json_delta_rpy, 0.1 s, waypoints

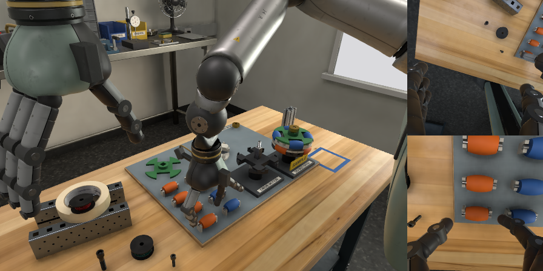R 429 34 63, 0 0 -100, -10 -99 0, 64, tips 0 -42 144, 23 102 129, 0 40 146, -23 103 129. L 430 280 337, 0 0 -100, 0 -100 0, 126, tips 0 76 145, 23 -74 147, 0 -74 147, -23 -74 147. Base. Camera 168 413 513, 51 -71 -49, -81 -58 0

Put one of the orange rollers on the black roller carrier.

{"right": {"position": {"x": -0.7, "y": -0.5, "z": -4.2}, "rotation": {"roll": -0.3, "pitch": 0.1, "yaw": -4.3}, "grip": 0.45, "thumb": {"thumb_x": 0.0, "thumb_y": 4.0, "thumb_z": 0.0}, "index": {"index_x": 0.0, "index_y": -0.1, "index_z": 0.1}, "middle": {"middle_x": 0.0, "middle_y": -4.5, "middle_z": 0.0}, "ring": {"ring_x": 0.0, "ring_y": 0.2, "ring_z": -0.1}}, "left": {"position": {"x": 0.2, "y": -0.6, "z": 0.0}, "rotation": {"roll": 0.1, "pitch": -0.1, "yaw": 0.0}}, "base": {"forward": -0.2, "left": -0.1, "turn_left": 0.0}}
